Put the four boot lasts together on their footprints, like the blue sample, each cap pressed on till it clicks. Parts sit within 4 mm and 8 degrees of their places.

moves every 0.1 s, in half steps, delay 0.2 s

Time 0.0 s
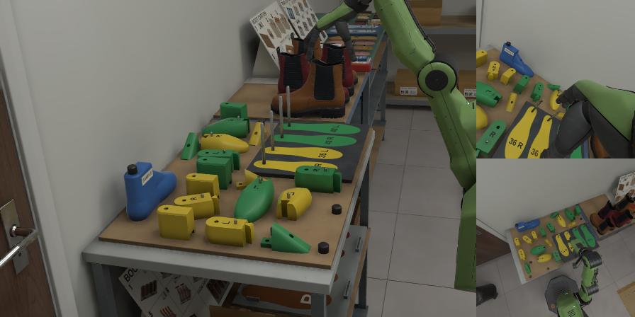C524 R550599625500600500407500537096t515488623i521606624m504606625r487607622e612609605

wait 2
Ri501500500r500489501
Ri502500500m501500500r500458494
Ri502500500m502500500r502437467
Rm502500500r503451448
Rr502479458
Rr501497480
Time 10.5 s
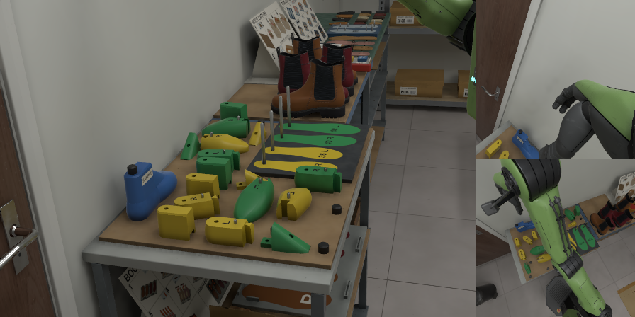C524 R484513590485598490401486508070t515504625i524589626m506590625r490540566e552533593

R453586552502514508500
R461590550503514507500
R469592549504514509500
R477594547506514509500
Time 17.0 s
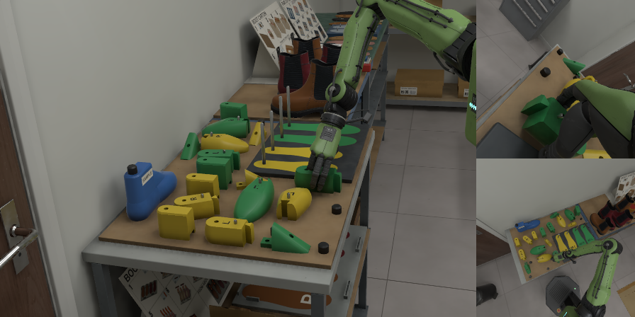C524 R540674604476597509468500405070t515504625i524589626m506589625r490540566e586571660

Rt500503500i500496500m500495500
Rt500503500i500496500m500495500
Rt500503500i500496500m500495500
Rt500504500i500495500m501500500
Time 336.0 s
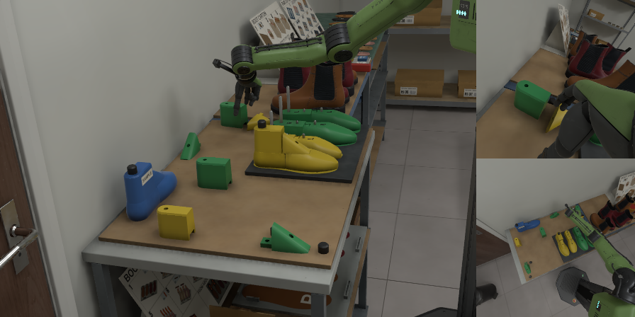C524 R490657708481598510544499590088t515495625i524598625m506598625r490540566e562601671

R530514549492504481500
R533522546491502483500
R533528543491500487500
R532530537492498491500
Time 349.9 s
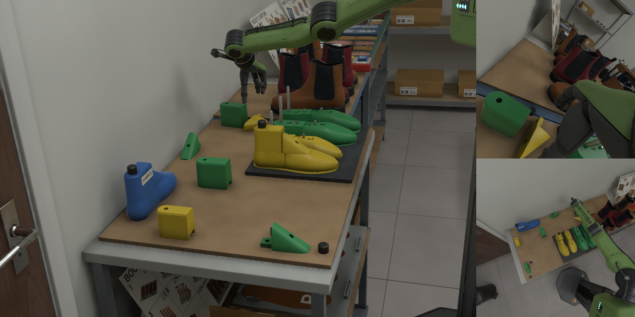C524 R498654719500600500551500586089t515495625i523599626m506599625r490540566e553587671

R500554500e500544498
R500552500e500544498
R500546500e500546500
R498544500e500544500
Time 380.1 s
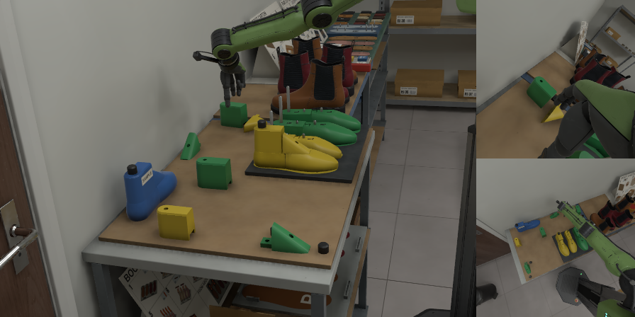C524 R478645684500600500519500598089t515495625i524599625m506599625r490540566e542573646

B500500581
B500500581
B500500577
B500500573
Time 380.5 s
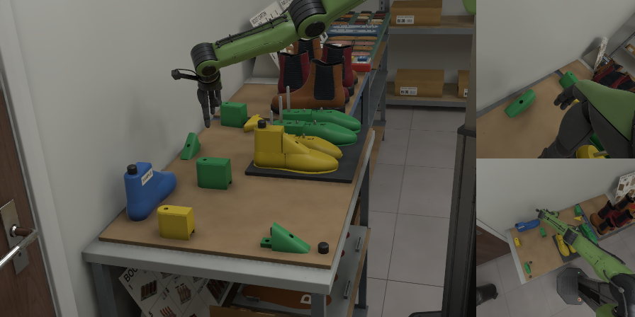C524 R462645636500600500493500600089t515495625i524599625m506599625r490540566e535573619

B500500567
B500500559
B500500550
B500500539
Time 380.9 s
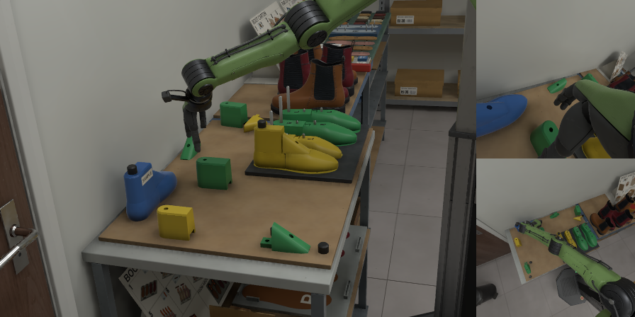C524 R459645602500600500475499597089t515495625i524599625m506599625r490540566e533573596

R498500502 B500500528
R499500504 B500500516
R499500504
hold
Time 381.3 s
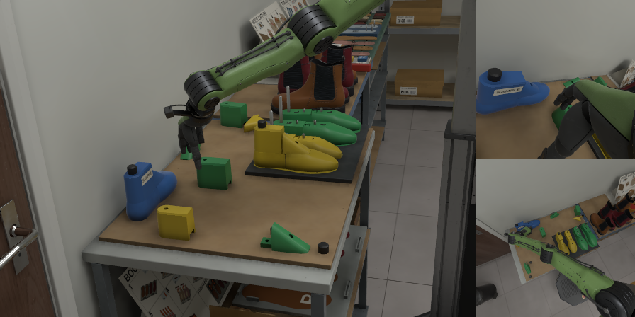C524 R459645582500600501465499594089t515495625i524599625m506599625r490540566e534573586

hold
hold
R500498500
hold
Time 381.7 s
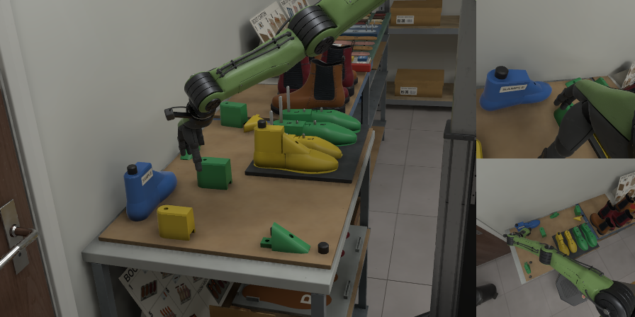C524 R459645582500600500465499593089t515495625i524599625m506599625r490540566e534573585

hold
R500500500
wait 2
R519512482498508498500t500507500i500492500m500492500
R539524462496516499500t500511500i500487500m500488500
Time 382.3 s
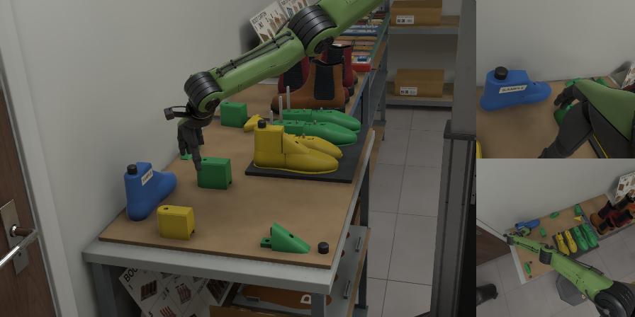C524 R459645582500600500465499594089t515495625i524599625m506599625r490540566e534573586

R554532445494522499500t500510500i500488500m500488500
R561532437494526499500t500510500i500495500m500494500
R567532434495528497500t500503500i500495500m500495500
R569528436495528497500t500503500m500496500
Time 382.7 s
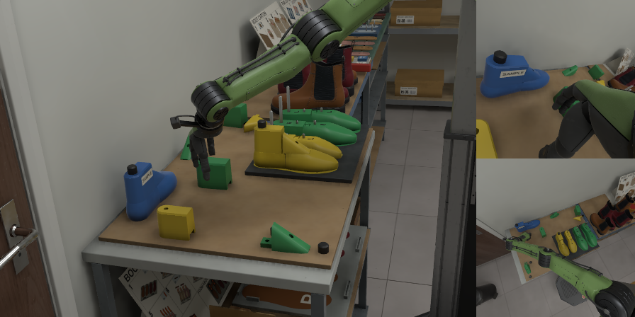C524 R469651572500600497479503598064t515507625i524586625m506586625r490540566e537576579

R569524436498526498500t500502500
R571522435498526498500
R573518435500526498500t500506499i500496500m500496499r500500499
R573514435502526498500t500501500i500500501m500499500r500499500
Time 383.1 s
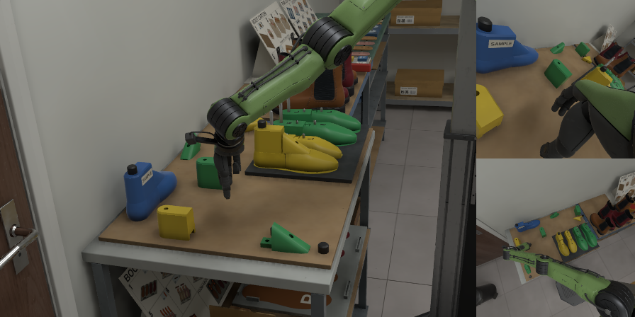C524 R484656558500600494498506600057t515510625i524582625m506583625r490540566e542578571

R575510436504524497500i500501500r500500501
R575506436504524499500r500500501
R578504440506524499500m500501500
R576500442506522499500
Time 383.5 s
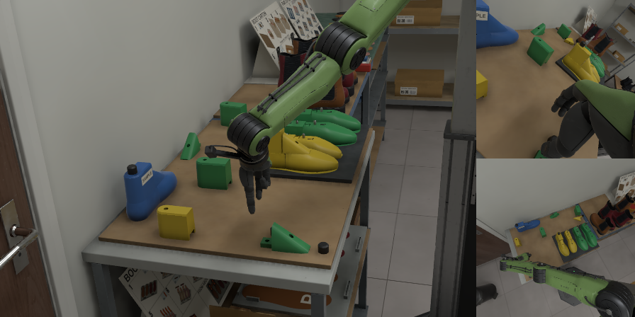C524 R499659545500600496517504599055t515511625i524582625m506581625r490540566e548579561

R561498456506516499500
R541496470504512499500
R520498486502506500500
hold
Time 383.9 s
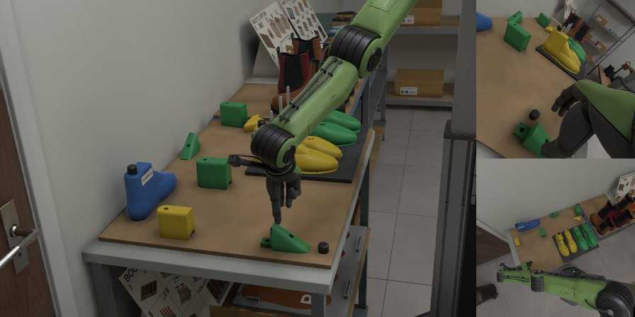C524 R512658535500600500529500596056t515511625i524582625m506582625r490540567e553578554

hold
hold
hold
R500508500e500510500
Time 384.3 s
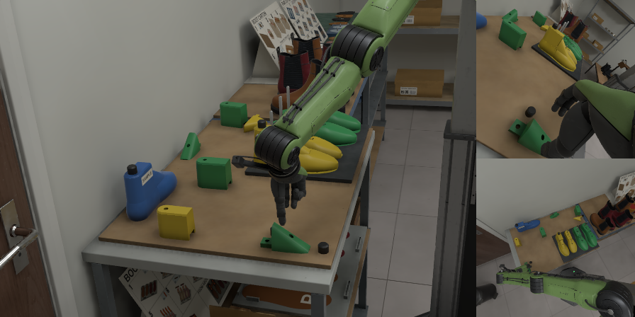C524 R513659535500600500530500595056t515511625i524582625m506582625r490540567e554578553

R500524500e500526500
R500542500e500538498
R500552498e499542496
R500556498e499542496
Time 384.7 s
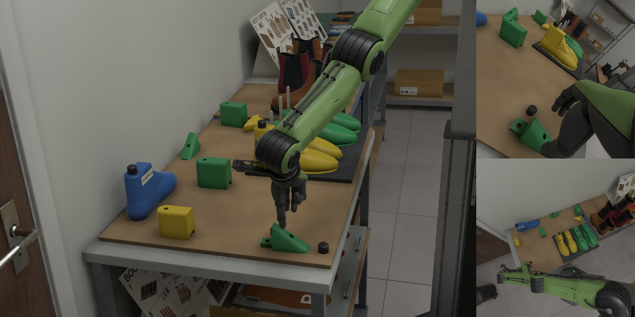C524 R513663535500600500530500595056t515511625i524582625m506582625r490540567e553582553

R500552498e500544498
R500546498e500546500
R498538500e501550504
R498524500e501540506
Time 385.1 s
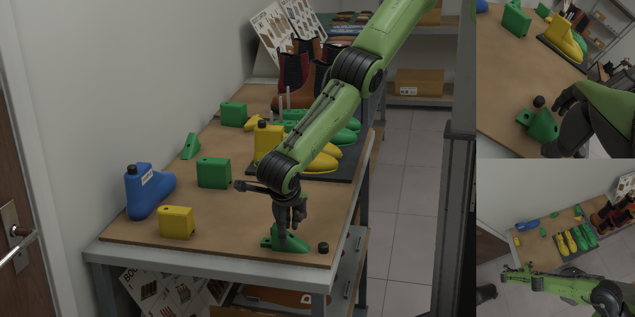C524 R513674534500600499530500595056t515511625i524582625m506582625r490540567e553592553

hold
hold
hold
hold
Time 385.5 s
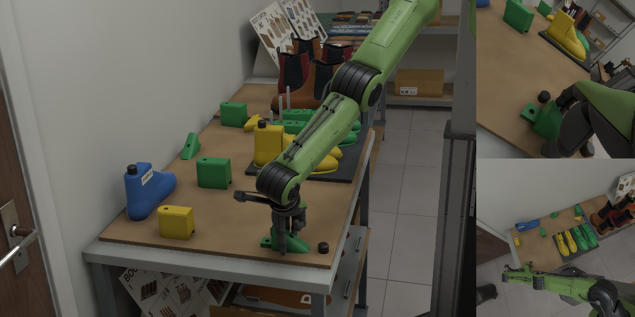C524 R512677534500600500530500595056t515511625i524582625m506582625r490540567e553597553

hold
Rt500504500i500495500m500495500
hold
Rt500505500i500495500m500495500
Rt500504500i500495500m500495500
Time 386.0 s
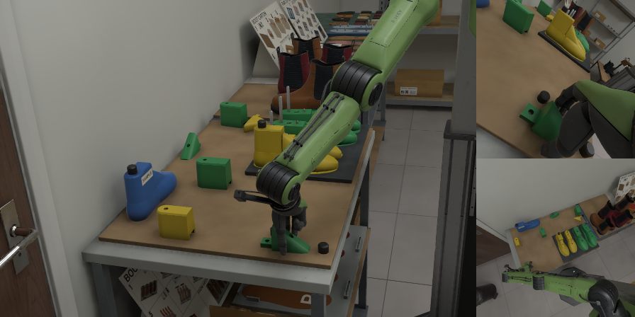C524 R513677535500600500530500595051t515513625i524579625m506579625r490540567e553597553

Rt500504500i500495500m500495500
Rt500505500i500495500m500495500
Rt500505500i500501500m500495500
Rt500505500i500502500m500495500
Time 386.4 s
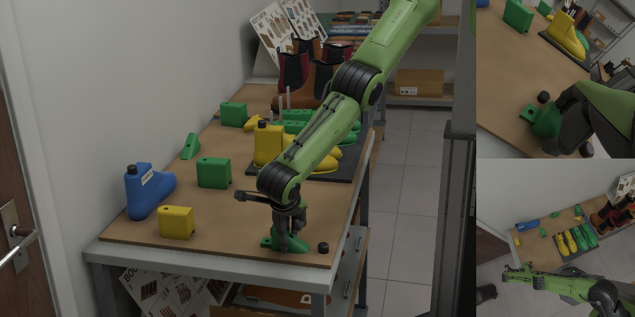C524 R513677535500600500530500595040t515518625i524574625m506573625r490540567e553597553

Rt500508498i500496499m500497499r500500499
Rt502526492i499485497m499488495r500500497
Rt504541483i498478494m499480491
Rt505545480i497477493m499477490r500500497
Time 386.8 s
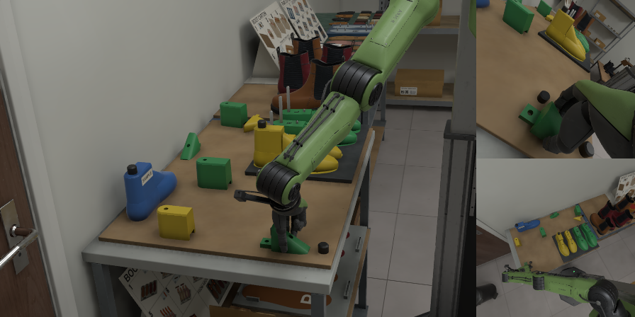C524 R513677534500600500530500595036t515521625i524573625m506571626r490540566e553597553

Rt505545480i497476493m499477490r500500497
Rm499476490r500500497
Rr500500497
Ri497476492m500477490r500500497
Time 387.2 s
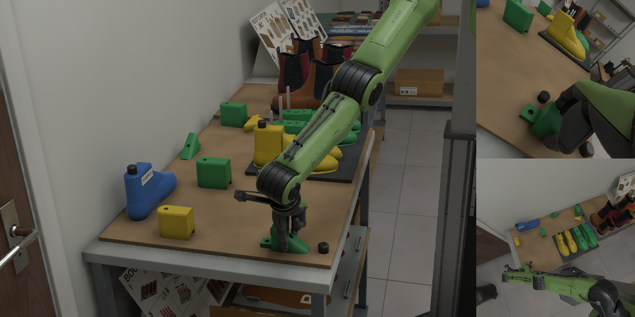C524 R513677534500600500530500595033t515523624i524572625m505570625r490540562e553597553

hold
R500496500t505545479r500501498
R500484500e500484500
R500466500e500468500
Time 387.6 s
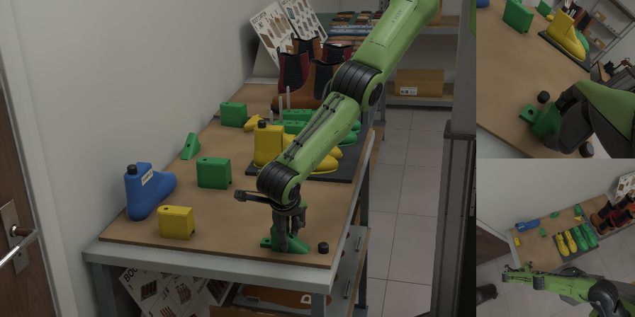C524 R513677534500600500530500595033t515523624i523571625m506570625r490540558e554597554

R502450500r500501499e501460504
R504444501e503462506
R502446502e501458504
R500450502r500501499e500456502
